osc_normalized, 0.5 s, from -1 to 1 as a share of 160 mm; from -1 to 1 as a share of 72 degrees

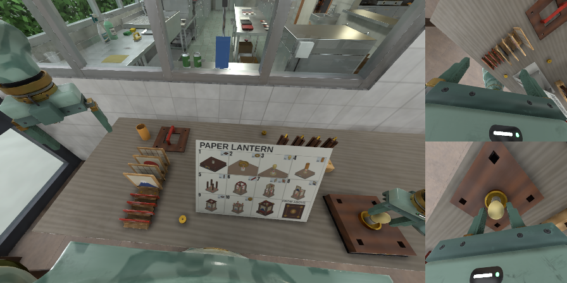R 282 -535 900, 0 -1 -100, 54 84 -1, 44. L 349 364 1137, 0 0 -100, 57 -82 0, 110. Base. Camera 129 6 1409, 64 5 -77, 8 -100 0

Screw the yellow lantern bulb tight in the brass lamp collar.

[-0.004, -0.001, 0.003, 0.001, -0.001, 0.007, 0.45, 0.000, 0.000, 0.000, 0.000, 0.000, 0.000, -1.00, 0.000, 0.000, 0.000]
